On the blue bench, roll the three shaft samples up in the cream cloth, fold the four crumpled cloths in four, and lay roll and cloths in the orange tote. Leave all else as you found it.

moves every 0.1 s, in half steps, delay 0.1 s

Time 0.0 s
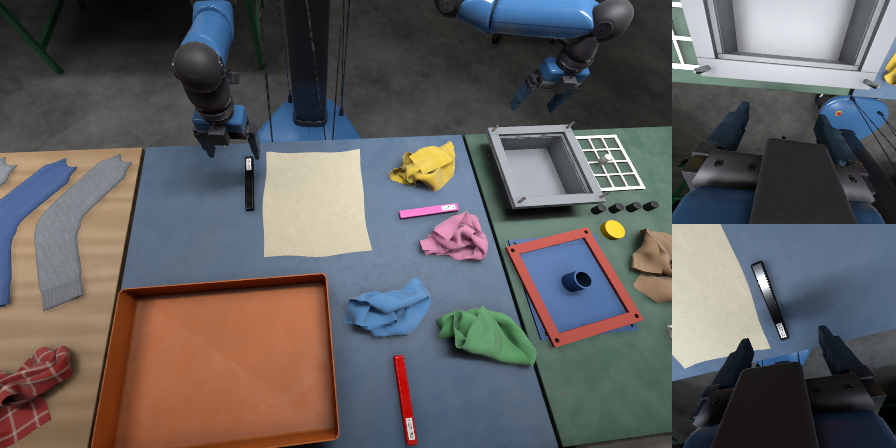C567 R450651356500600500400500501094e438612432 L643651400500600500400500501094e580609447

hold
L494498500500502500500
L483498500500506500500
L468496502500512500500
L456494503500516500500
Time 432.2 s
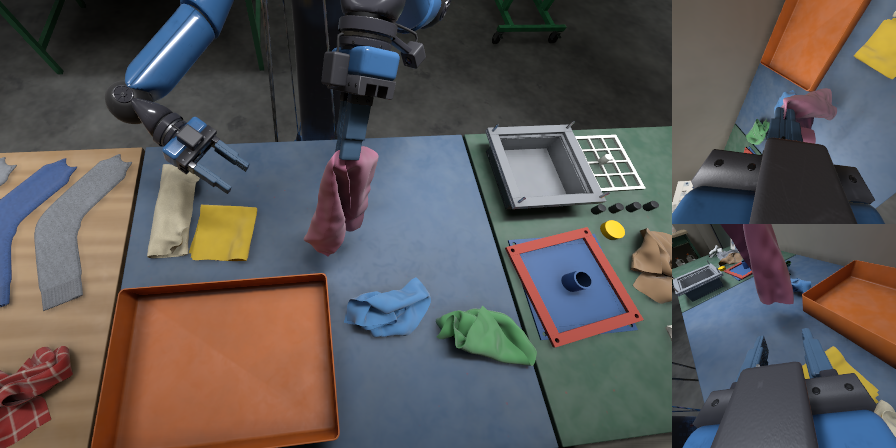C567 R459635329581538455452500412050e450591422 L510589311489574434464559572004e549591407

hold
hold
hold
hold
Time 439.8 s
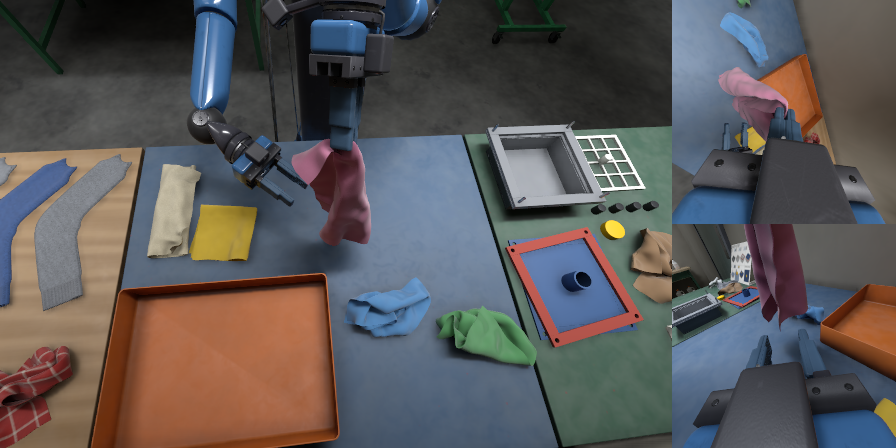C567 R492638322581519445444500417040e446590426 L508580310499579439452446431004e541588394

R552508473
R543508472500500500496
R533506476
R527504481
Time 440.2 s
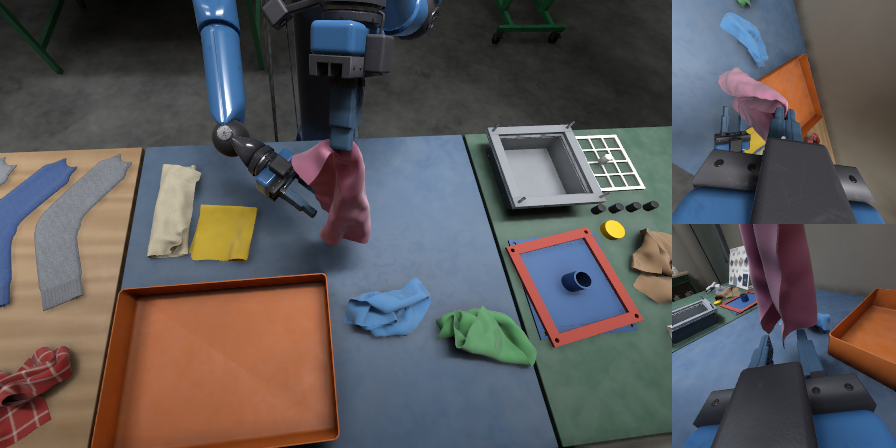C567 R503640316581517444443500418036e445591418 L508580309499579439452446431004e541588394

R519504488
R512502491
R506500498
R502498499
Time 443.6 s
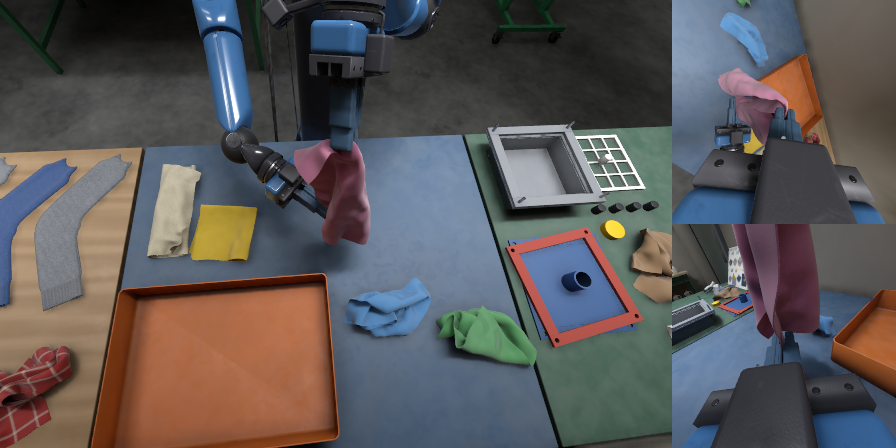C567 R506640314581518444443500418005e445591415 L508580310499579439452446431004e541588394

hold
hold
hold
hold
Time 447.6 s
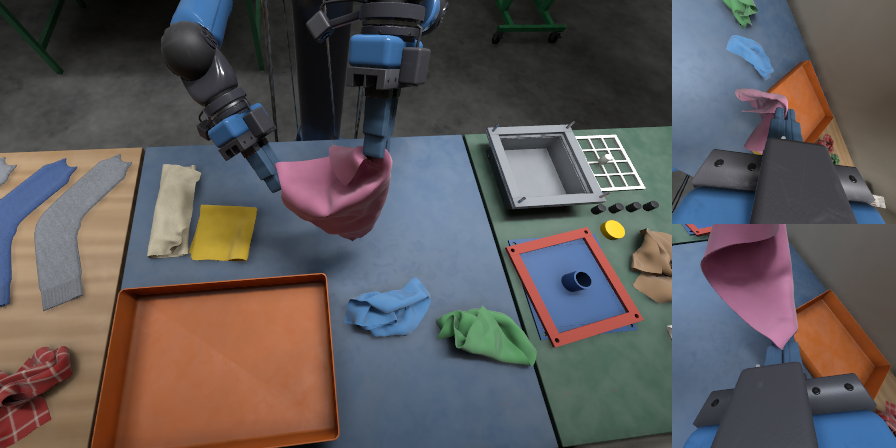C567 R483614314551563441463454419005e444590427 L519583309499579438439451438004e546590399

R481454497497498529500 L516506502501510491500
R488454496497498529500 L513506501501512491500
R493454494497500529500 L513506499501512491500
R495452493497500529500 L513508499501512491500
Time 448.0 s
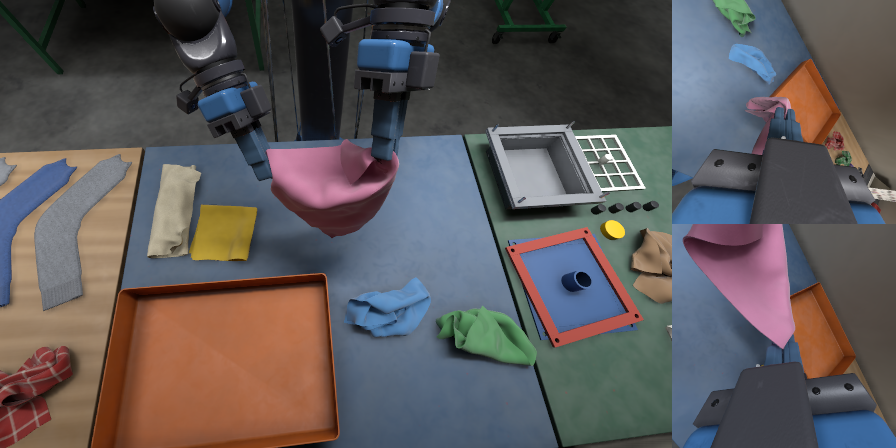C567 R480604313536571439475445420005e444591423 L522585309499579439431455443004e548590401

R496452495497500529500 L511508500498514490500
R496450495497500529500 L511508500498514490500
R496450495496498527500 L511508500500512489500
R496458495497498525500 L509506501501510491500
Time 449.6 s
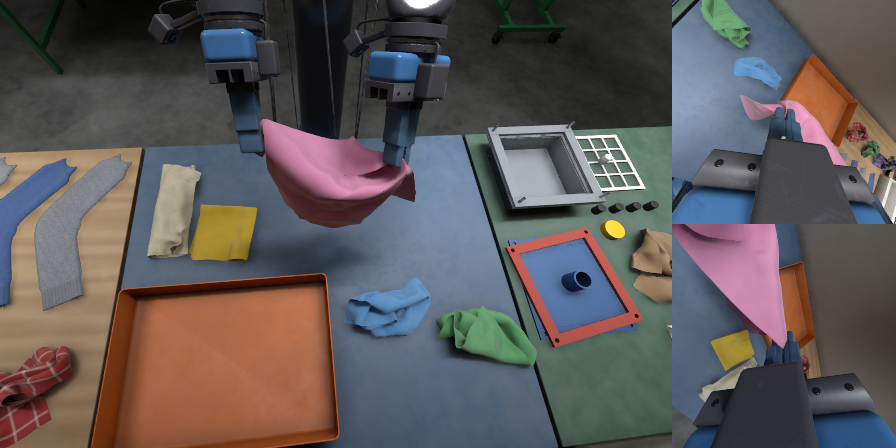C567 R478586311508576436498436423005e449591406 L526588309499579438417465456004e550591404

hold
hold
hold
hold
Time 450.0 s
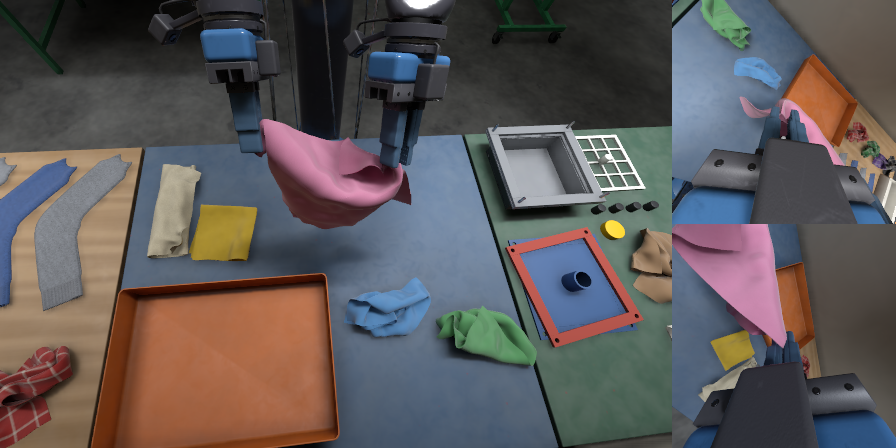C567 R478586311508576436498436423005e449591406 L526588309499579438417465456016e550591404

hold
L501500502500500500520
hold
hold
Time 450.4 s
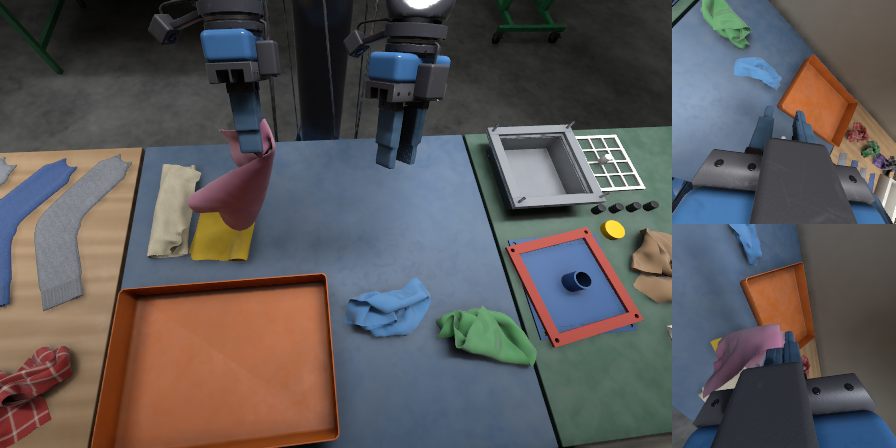C567 R478586311508576436498436423005e449591406 L527588309499579438417465456035e550591404

hold
L503498501500502500500
L507498501500504500500
R502498499 L515500505500510500504
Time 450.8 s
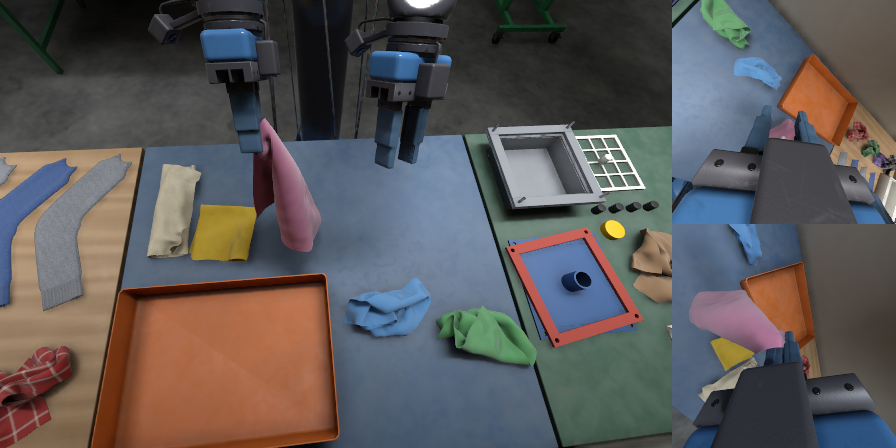C567 R478586311508576436498436423005e449591406 L527588309498579438417465457036e550591404

L525500509500516500500
R503496501 L532500511498522501508
R503494501 L538504513498528501500
R503494501 L538512515496532500500
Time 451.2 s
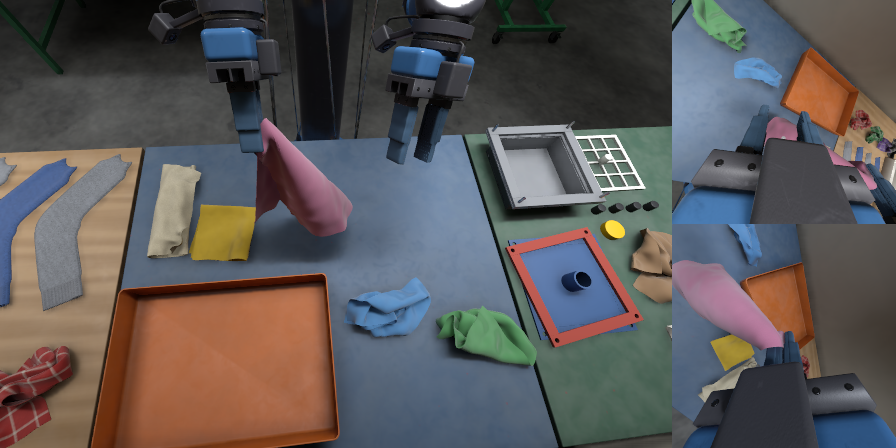C567 R478585311508576436498436423005e449591406 L533588311490579439412464469044e552591408

R503496501 L531518513493534499500
R503496501 L522524511490532497500
R502496499 L514528509488532498500
R502496499 L511532511487532499500
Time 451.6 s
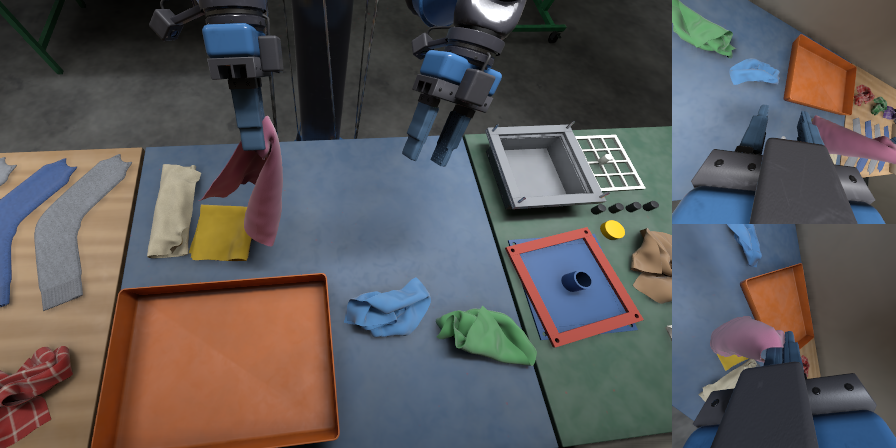C567 R479584311508576436498436423005e449590405 L539593314475575439407464494044e553591416

R502494499 L509534512486530497500
R504494500 L509534512486530497500
R504494500 L510532509487530499500
L508534510487530499500
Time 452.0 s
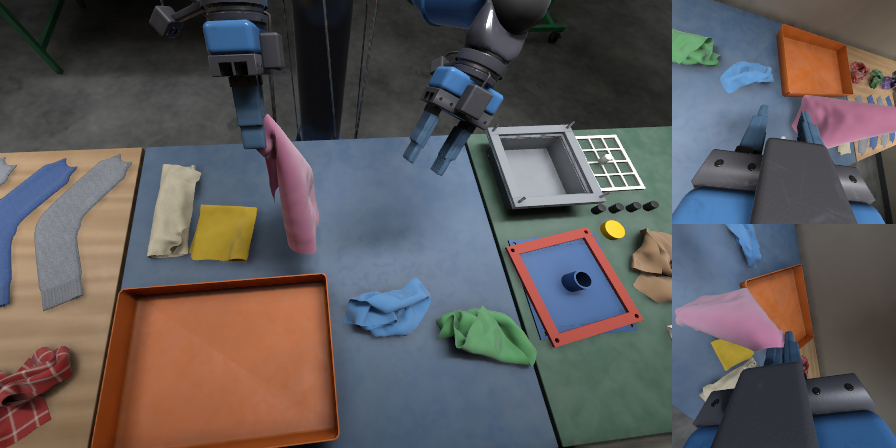C567 R479583311508576436498436423005e450590404 L541600316461569439408466520044e552590424

R502496499501498502500 L508534510486530497500
R502494499 L504534511486530497503
R503494501500500500500 L501536513485530500500
R503496501 L494536513483530500500
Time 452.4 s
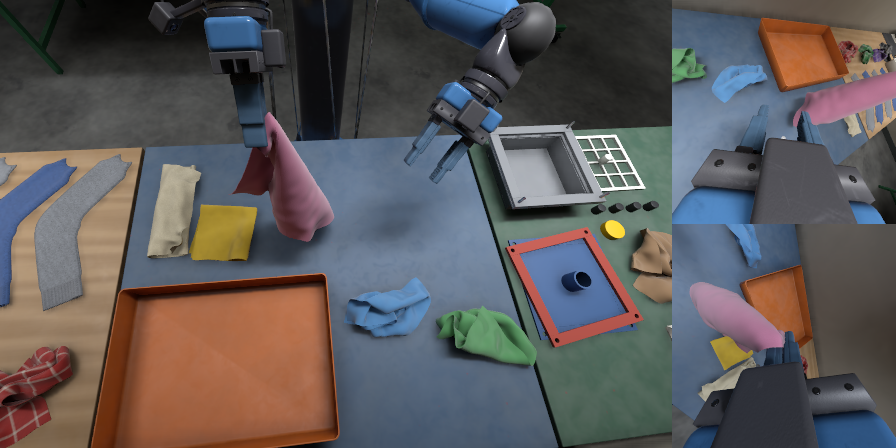C567 R480582311508576436499436423005e450590403 L542608318448563442415471544044e549590426

R503496501 L487536512481528501500
R503494501 L480538510479526502504
R502494499 L476540510477526503500
R502494499 L472540511477524503500
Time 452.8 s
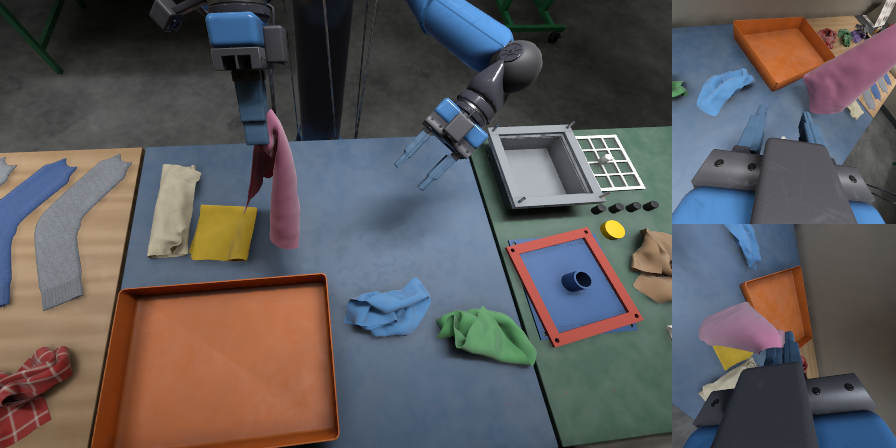C567 R481581311508576436499436423005e451590402 L539616321436554446427478565048e548590427

R502496499 L468540513477524503500
R503496501 L468538513477524503500
R503494501 L468538513476524505500
R503494501 L472536511478524504503
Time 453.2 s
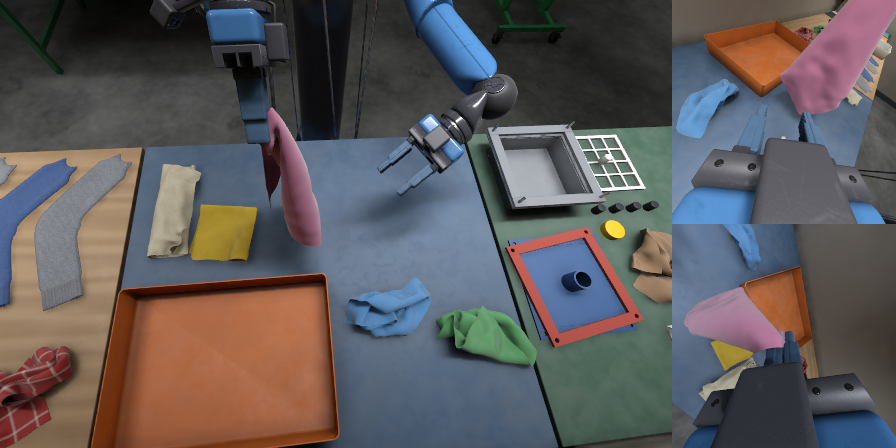C567 R481580311508576436499436423005e451590402 L532625323425543450441489580048e548590427

R502496499 L476530510482520503500
R502498499 L481524507487514501500
R502498499 L489516504492510501500
L493508505494506500500
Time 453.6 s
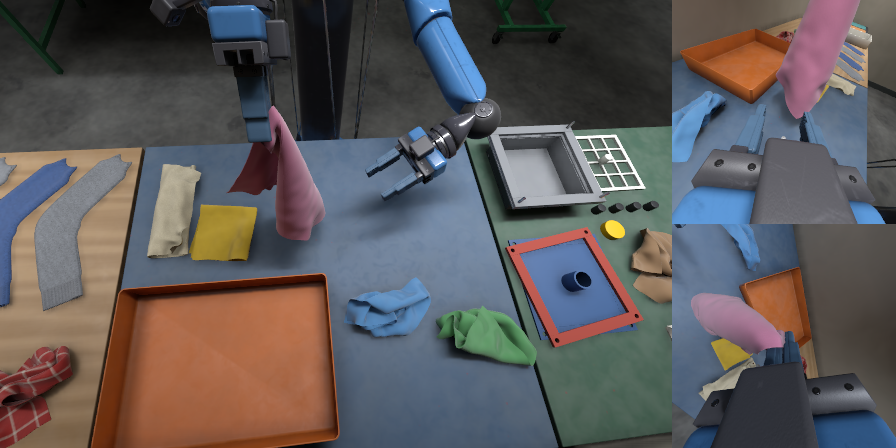C567 R482580311508576436499436423005e452590401 L527631325417535456453499588051e549590424

L497504503
hold
hold
hold
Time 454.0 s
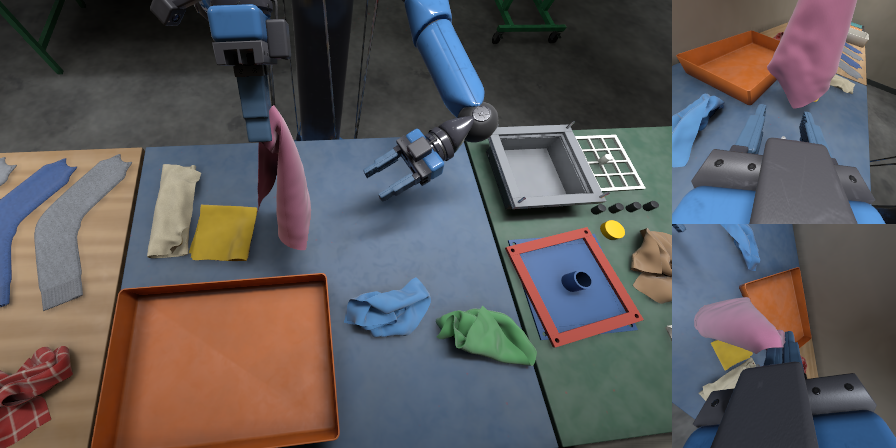C567 R482579311508576436499436423005e452590401 L527632326417534457454500589051e550590423

hold
hold
hold
hold
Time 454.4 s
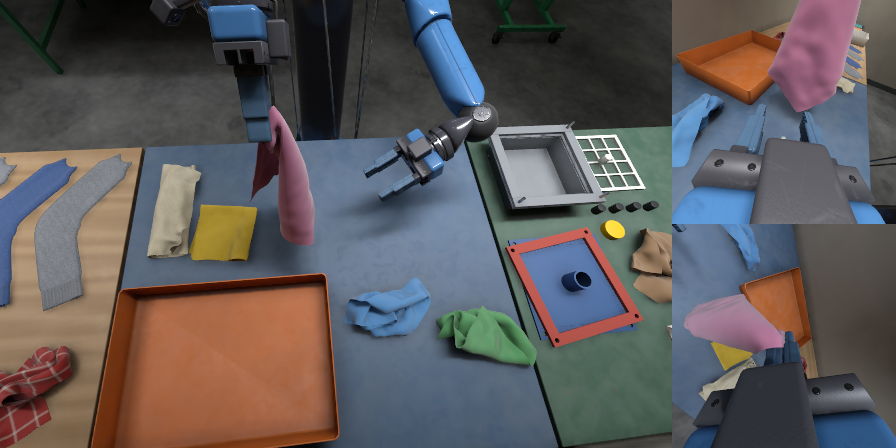C567 R482579311508576436499436423005e452590401 L527632325417534457454500589051e550590423

hold
hold
hold
hold
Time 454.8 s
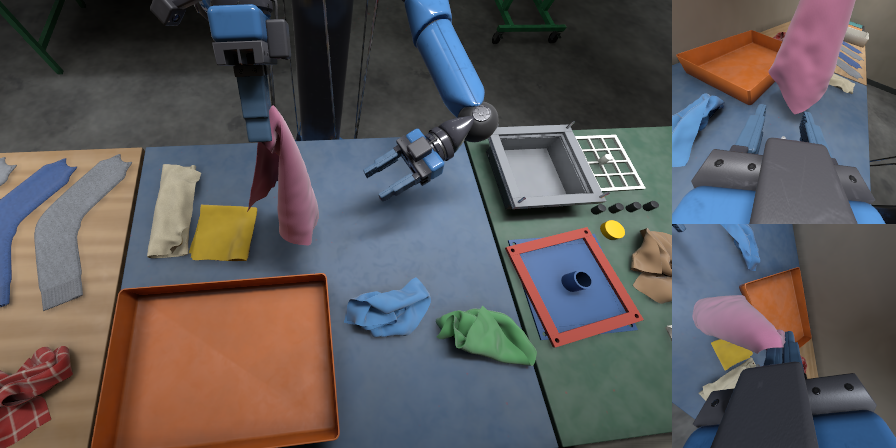C567 R482579311508576436499436423005e452590401 L527632326417534457454500589051e550590423

hold
hold
hold
hold
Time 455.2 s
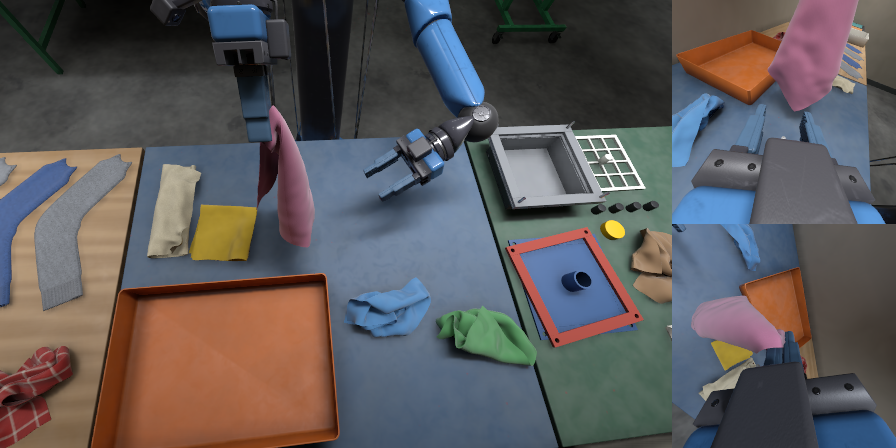C567 R482579311508576436499436423005e452590401 L527632325417534457454500589051e550590423

hold
hold
hold
hold
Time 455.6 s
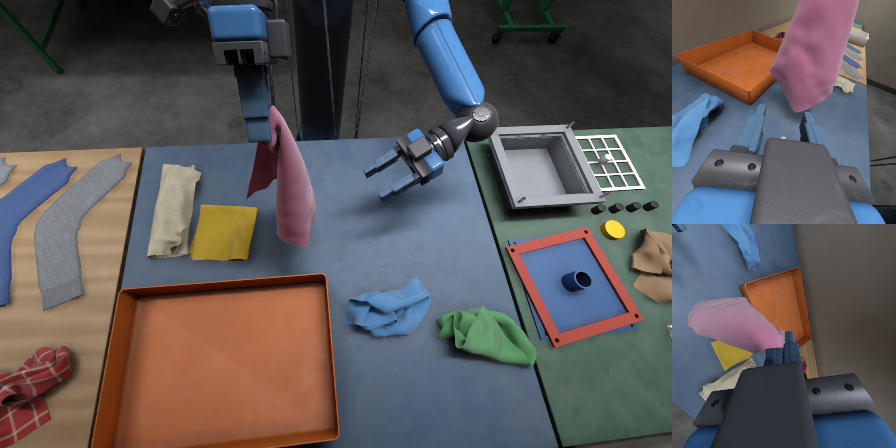C567 R482579311508576436499436423005e452590401 L527632325417534457454500589051e550590423

hold
hold
hold
hold
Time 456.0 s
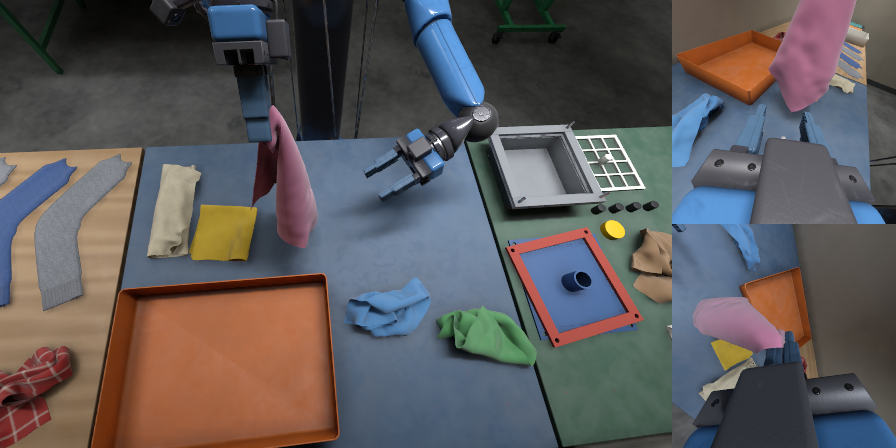C567 R482579311508576436499436423005e452590401 L527632325417534457454500589051e550590423

hold
hold
hold
hold
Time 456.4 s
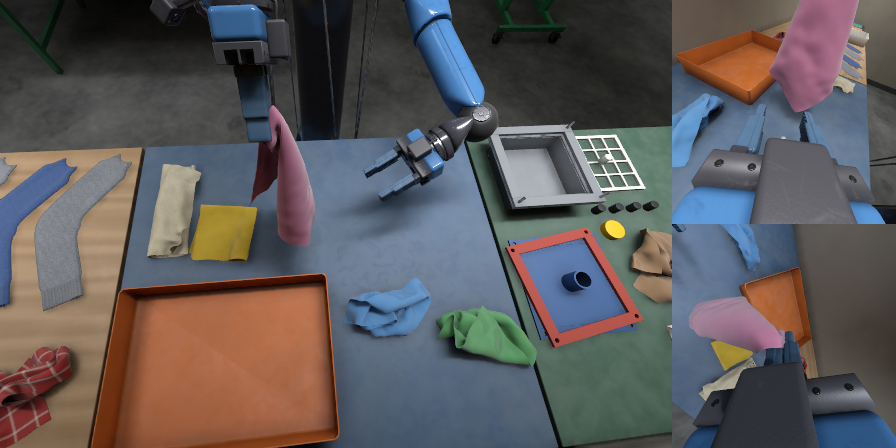C567 R482579311508576436499436423005e452590401 L527632325417534457454500589051e550590423

hold
hold
hold
hold
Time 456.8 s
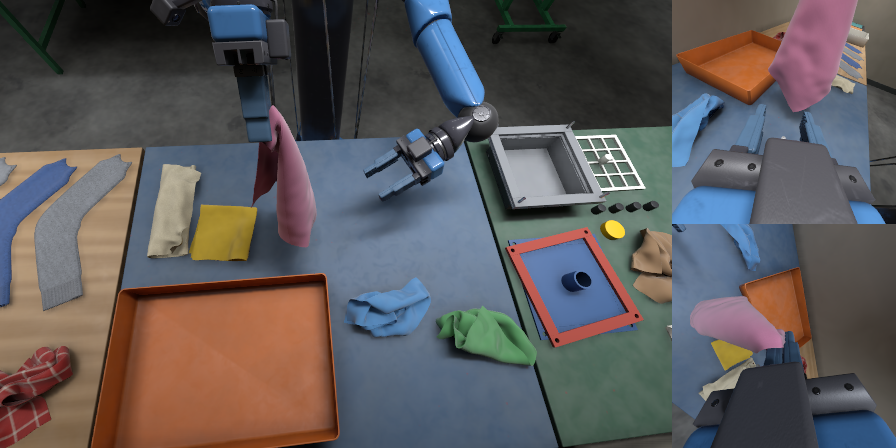C567 R482579311508576436499436423005e452590401 L527632325417534457454500589051e550590423

hold
hold
hold
hold
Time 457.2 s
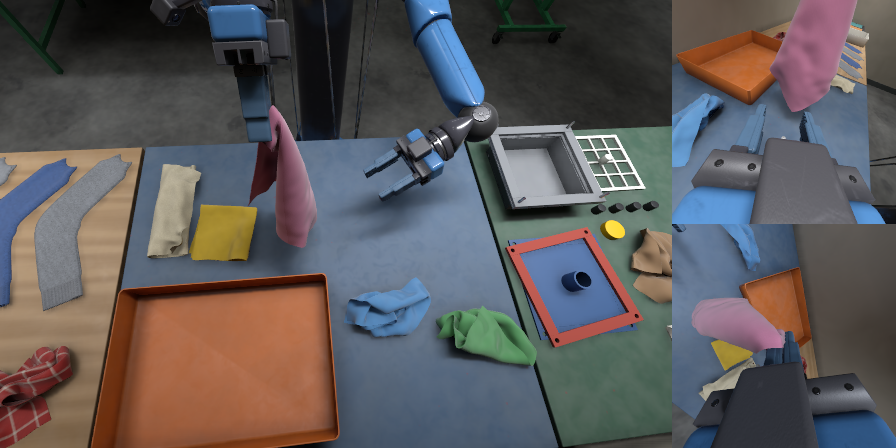C567 R482579311508576436499436423005e452590401 L527632325417534457454500589051e550590423

hold
hold
hold
hold
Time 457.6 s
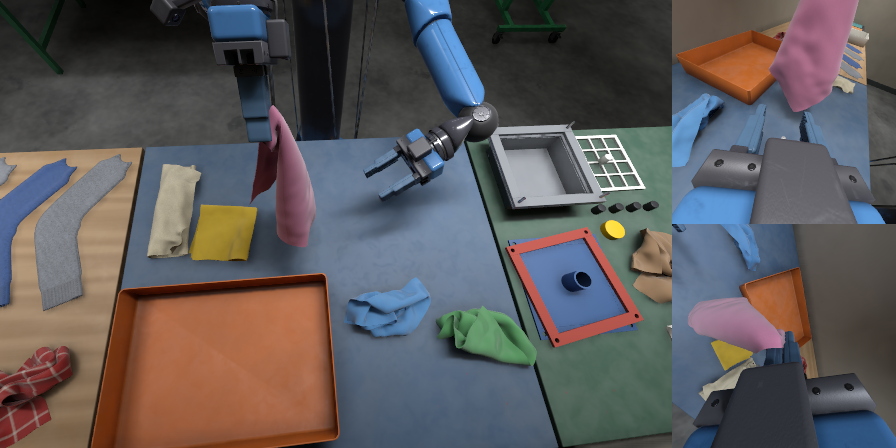C567 R482579311508576436499436423005e452590401 L527632325417534457454500589051e550590423

hold
hold
hold
hold
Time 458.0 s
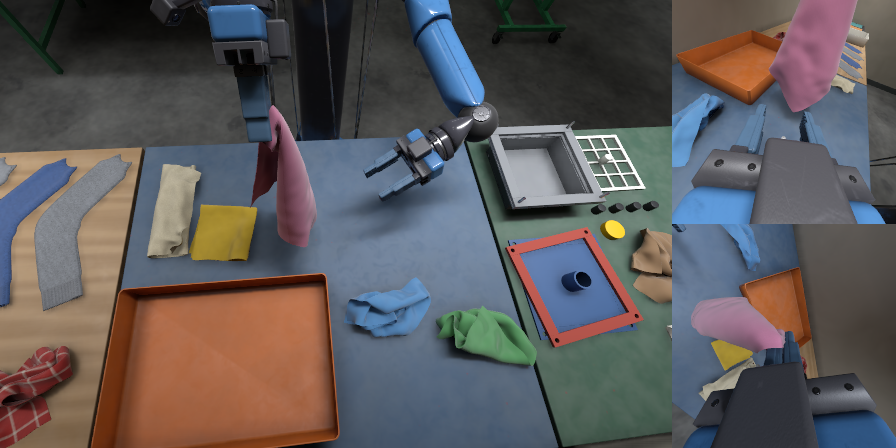C567 R482579311508576436499436423005e452590401 L527632325417534457454500589051e550590423

hold
hold
hold
hold
hold
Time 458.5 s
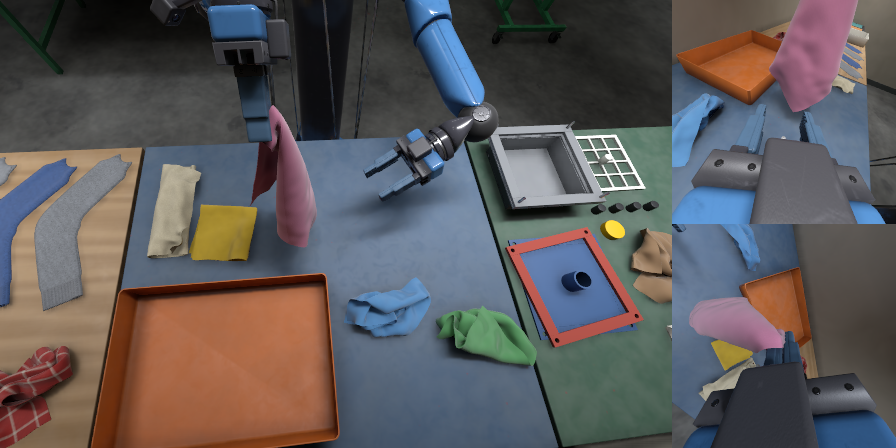C567 R482579311508576436499436423005e452590401 L527632325417534457454500589051e550590423

hold
hold
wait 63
R501500502499502498500
R500500500500506496500
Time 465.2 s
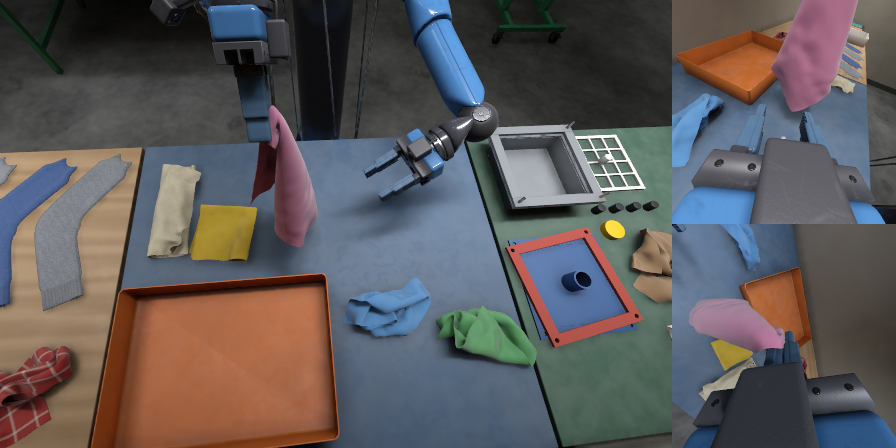C567 R482579311508576436499436423005e452590401 L527632325417534457454500589051e550590423

R500498500500510494500
R500498500501512491500
R500500500502516488500
R500502500500520485500
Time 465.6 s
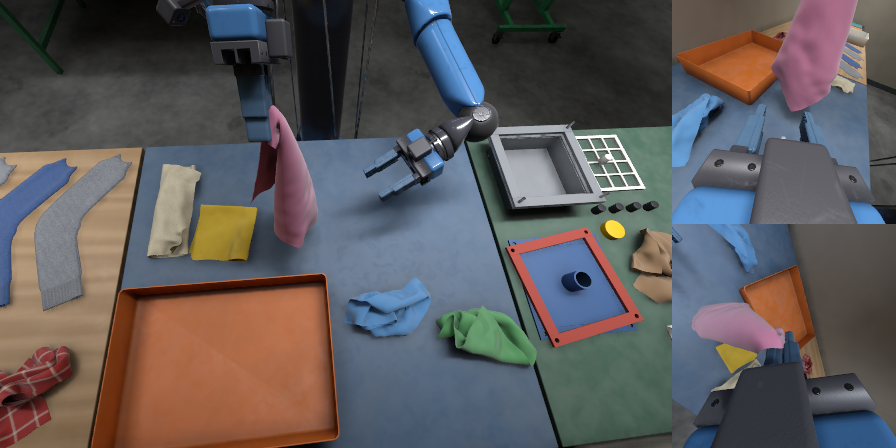C567 R482579311507576435489436424005e452590401 L527632326417534457454500589051e550590423

R500502500501524482500
R500500500501528480500
R500500500500530478500
R501502502502530478500
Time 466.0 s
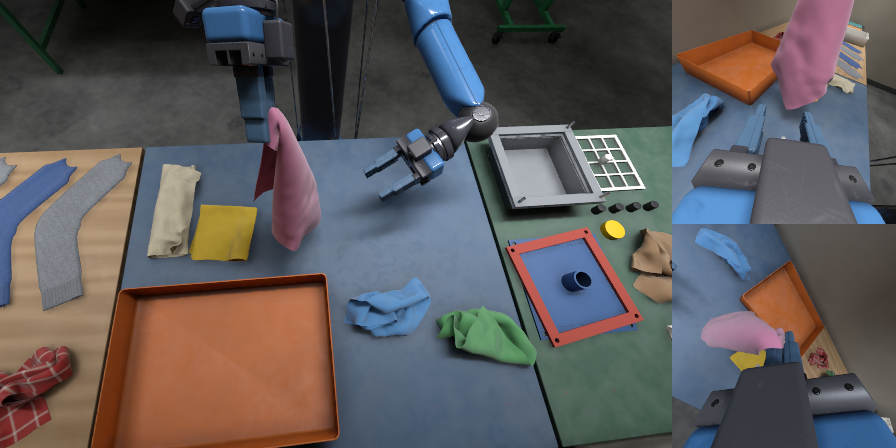C567 R482580311505575435466440428005e452590401 L527632325417534457454500589051e550590423

R498502501503530480500
R500500500503530480500
R500500500502528478500
R500500500502528478500
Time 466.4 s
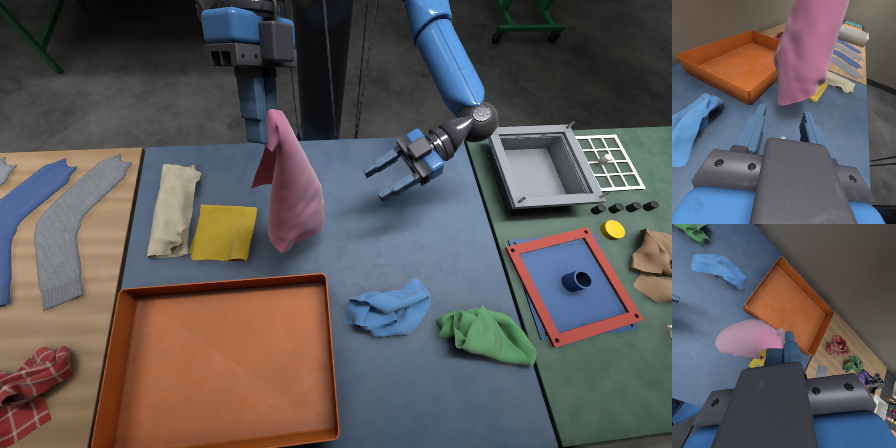C567 R482580311502576435438450439005e453590401 L527632325417534457454500589051e550590423

R500502500502530478500
R501502502502530478500
R501500502502528478500
R500500500502528478500
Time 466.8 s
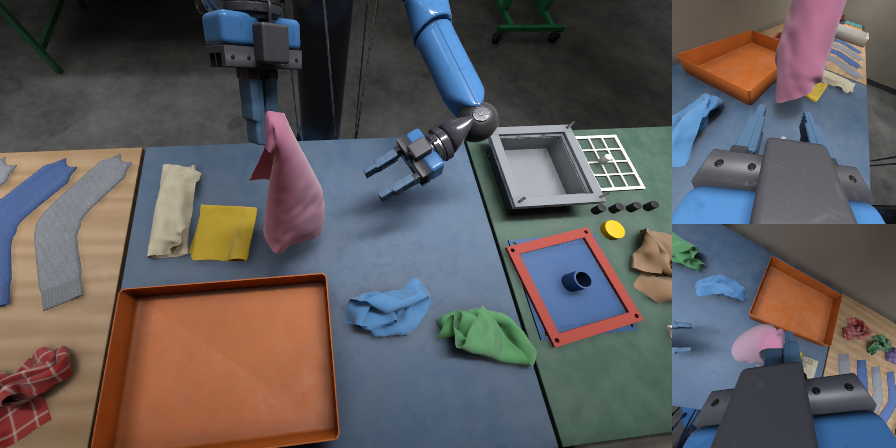C567 R482581311501576436421461453005e453590400 L527632325417534457454500589051e550590423

R500500500503528480500
R500500500502528478500
R500502500504528477500
R501502502504528477500
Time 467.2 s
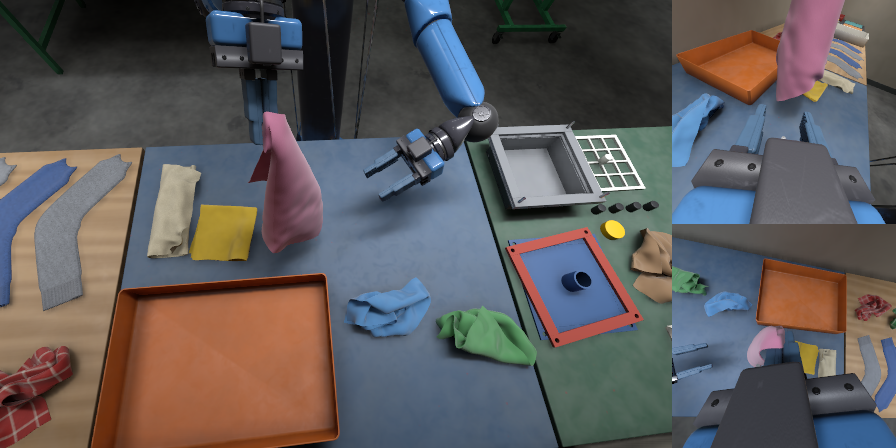C567 R482581311500577437407477471005e453590400 L527632325417534457454500589051e550590423

R503500501504528477500
R503500501504526477500
R500502500504526477500
R500502500503528475500
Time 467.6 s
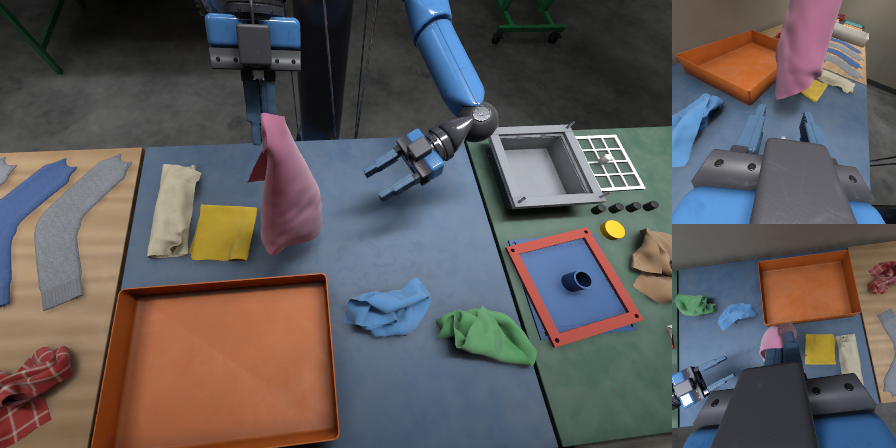C567 R482581311501579439401494491005e454589398 L527632325417534457454500589051e550590423

R502500499503528475500
R503500501504526477500
R501502502504526477500
R500502500506526476500
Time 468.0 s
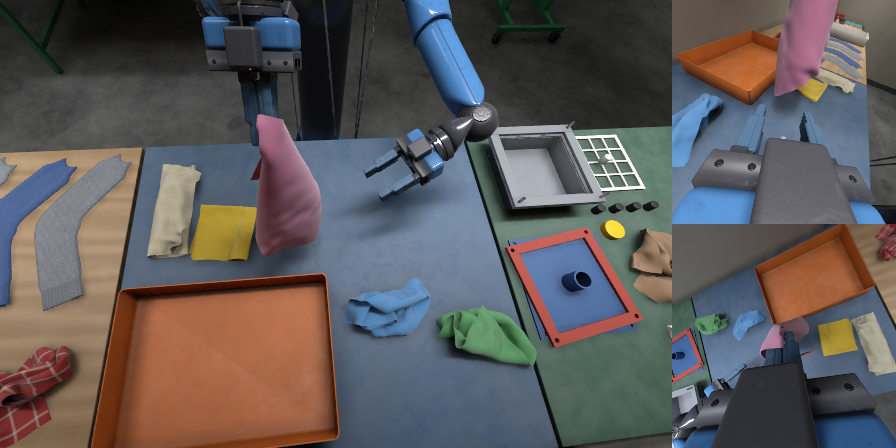C567 R482581311503580441401512512005e454589398 L527632325417534457454500589051e550590423

R502500499505526474500
R502500499505526474500
R503502501507524475500
R503502501509524475500
